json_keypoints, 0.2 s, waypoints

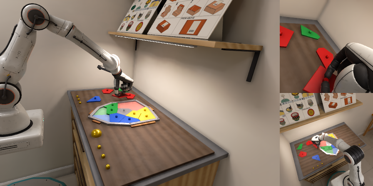R 677 154 60, 3 3 -100, 86 51 4, 1, tips 24 49 155, 26 79 156, 9 64 89, -14 61 79, -31 59 72. Base. Camera 254 -886 482, 46 83 -33, 89 -45 9
{"arm": {"points": [673.9, 149.5, 179.9, 667.7, 148.1, 59.6, 686.1, 159.1, 60.4], "thumb": [24.3, 49.0, 154.7], "index": [25.9, 79.5, 156.3], "middle": [9.5, 63.9, 89.1], "ring": [-14.1, 61.0, 79.4], "little": [-31.2, 59.3, 72.3]}, "base": [0.0, 0.0, 0.000]}

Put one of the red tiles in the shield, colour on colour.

{"arm": {"points": [707.6, 105.4, 178.0, 702.7, 103.6, 57.7, 721.5, 110.5, 58.5], "thumb": [25.2, 53.6, 153.1], "index": [27.0, 76.3, 154.6], "middle": [9.5, 64.0, 89.1], "ring": [-14.6, 60.7, 79.5], "little": [-30.5, 58.8, 72.8]}, "base": [-0.1, 0.0, 0.000]}
